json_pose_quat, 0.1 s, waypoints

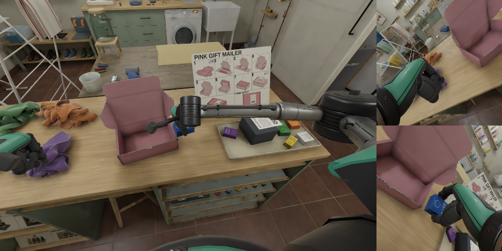R 469 -135 137, 9 -17 -98, 100 5 8, 44, tips 15 18 124, 23 77 126, 6 77 125, -10 43 56, -22 42 51. L 420 270 194, 14 -2 -99, -98 15 -14, 0, tips 21 -44 80, 17 -47 124, 6 -44 75, -10 -40 66, -23 -39 60. Base. Head -19 46. Camera 88 -26 573, 64 -23 -73, -32 -95 1
{"right": {"position": [0.469, -0.135, 0.137], "rotation": [0.092, 0.689, 0.718, -0.030], "gripper": 0.044, "thumb": [0.015, 0.018, 0.124], "index": [0.023, 0.077, 0.126], "middle": [0.006, 0.077, 0.125], "ring": [-0.010, 0.043, 0.056], "little": [-0.022, 0.042, 0.051]}, "left": {"position": [0.420, 0.270, 0.194], "rotation": [0.044, -0.648, 0.758, -0.054], "gripper": 0.000, "thumb": [0.021, -0.044, 0.080], "index": [0.017, -0.047, 0.124], "middle": [0.006, -0.044, 0.075], "ring": [-0.010, -0.040, 0.066], "little": [-0.023, -0.039, 0.060]}, "base": [0.000, 0.000, 0.000], "head": [-0.328, 0.798]}

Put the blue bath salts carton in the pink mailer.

{"right": {"position": [0.472, -0.059, 0.134], "rotation": [0.090, 0.707, 0.701, -0.028], "gripper": 0.029, "thumb": [0.018, 0.050, 0.114], "index": [0.022, 0.060, 0.122], "middle": [0.006, 0.061, 0.121], "little": [-0.021, 0.041, 0.051]}, "left": {"position": [0.421, 0.271, 0.195], "index": [0.017, -0.048, 0.125], "ring": [-0.010, -0.040, 0.067]}, "head": [-0.327, 0.798]}
